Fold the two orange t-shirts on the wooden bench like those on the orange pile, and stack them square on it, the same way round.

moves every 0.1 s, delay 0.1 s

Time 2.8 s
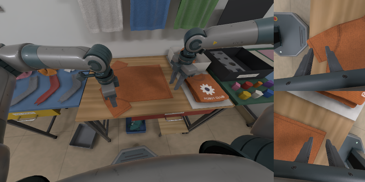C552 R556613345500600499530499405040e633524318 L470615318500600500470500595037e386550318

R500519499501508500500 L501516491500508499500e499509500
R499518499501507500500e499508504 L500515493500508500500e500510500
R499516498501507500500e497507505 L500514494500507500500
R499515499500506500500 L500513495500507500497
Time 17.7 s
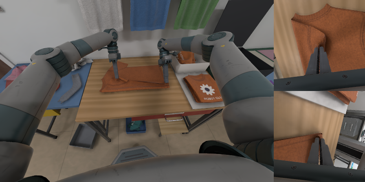C552 R554629367509565424506424436005e587552349 L465625377504593463490537592003e417559329

R500499493 L501500487
R500501494 L501506488
R500502495 L500511491
R500503496 L500513493
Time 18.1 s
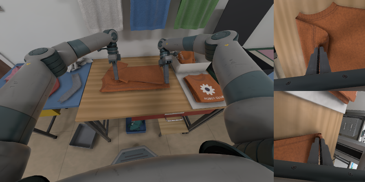C552 R554629366508565424506424436005e589552348 L465627373504593463491537592003e413559329

R500502497
L500505497
hold
hold
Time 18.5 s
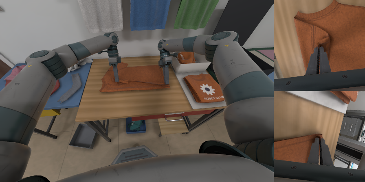C552 R554629365508565424506424436005e589552348 L465629373504593463490537592003e413561328

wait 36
R500497498501500500500 L499491495501500500500
R500495497503500501500 L500483491503500500500
R500493495506500501500 L500474486505500500500
R500492494507500501500e513484495 L501470483506500501500
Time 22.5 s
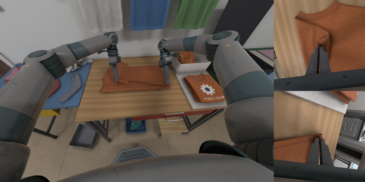C552 R554629365508566425507425434005e591550347 L465626371504594465490535593003e409559327

R500491493508500501500 L501468481506500501500
R500491493509500501500 L502468479507500501500
R500492493510500501500 L502472477507500500500e478482492
R501494492510500501500 L502476475508500500500
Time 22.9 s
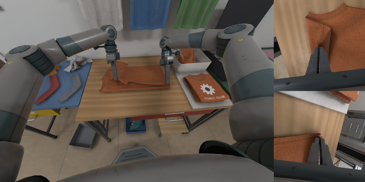C552 R555626363508573432508432427005e598543344 L466615365502596473490527596003e401552325

R501496491510500501500 L502483473507500500500
R501498490509500502500 L502489472506500500500
R500499490509500502500 L502493472505500501500
R500499490509500502500 L502495472504500501500
